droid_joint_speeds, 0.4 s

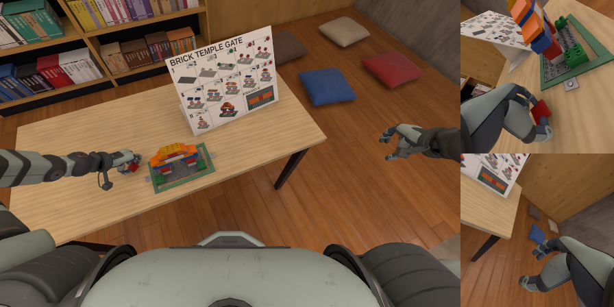R joints 138 103 60 124 79 18 -61, 388 -438 940, -1 0 -100, 98 -17 -1, 44, tips 13 11 105, 20 67 106, 5 68 105, -8 33 55. L joints 112 59 3 99 -15 -5 -91, 423 363 733, -1 0 -100, -80 59 1, 17, tips 14 -18 91, 14 -58 92, 5 -38 53, -8 -36 47. Torso joints 707. Base. Head 0 62. Camera 116 0 1423, 47 0 -88, 0 -100 0

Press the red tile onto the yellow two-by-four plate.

[0.00, 0.00, 0.00, 0.00, 0.00, 0.00, 0.00, 0.45, 0.000, 0.000, 0.000, 0.000, 0.000, 0.000, 0.000, 0.000, 0.000, 0.000, 0.000, 0.000, 0.82, -0.03, -0.26, 0.66, 0.46, 0.50, 0.54, 0.97, 0.000, 0.000, 0.000, 0.000, 0.000, 0.000, 0.000, 0.000, 0.000, 0.000, 0.000, 0.000, 0.000, 0.000, 0.000, 0.000, 0.00, 0.00]
